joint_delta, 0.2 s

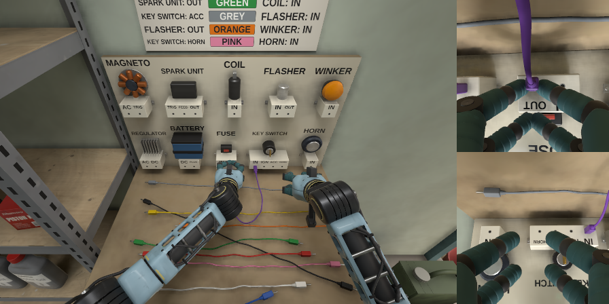R joints 8 17 -16 119 0 -73 -67, 563 -203 937, 79 -1 -62, 1 100 0, 23, tips 18 -20 131, 19 20 131, -19 20 131, -19 -19 131. L joints 31 -1 -45 72 -32 -47 -34, 661 -8 893, 92 -7 -38, 9 100 3, 5, tips 19 10 130, 19 -11 131, -19 -5 130, -19 4 130. Torso joints 712. Base. Head 0 41. Camera 136 -1 1420, 76 0 -66, 0 -100 0

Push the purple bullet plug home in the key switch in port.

R501500500499500500500500t500499500i500501500m500500500r500500500 L501493503483467510530495t500466475i500548453m500543455r500458456 B500500500 E500500
